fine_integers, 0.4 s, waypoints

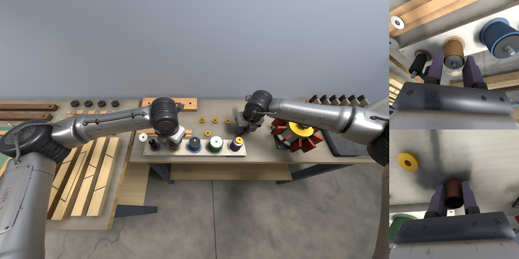R 541 -221 894, 0 0 -100, 8 -100 0, 30. L 456 84 952, 0 0 -100, -51 -86 0, 38. Base. Head 0 61. Camera 226 0 1451, 49 0 -87, 0 -100 0
54096,-22132,89446,31364,1301,33,2964,45586,8443,95206,-30302,8237,6,3761,0,0,0,-4,10606

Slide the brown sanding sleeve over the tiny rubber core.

54090,-22099,90260,31367,1303,37,2520,45638,8697,95860,-30319,8171,12,4961,0,-10,0,-1,10605
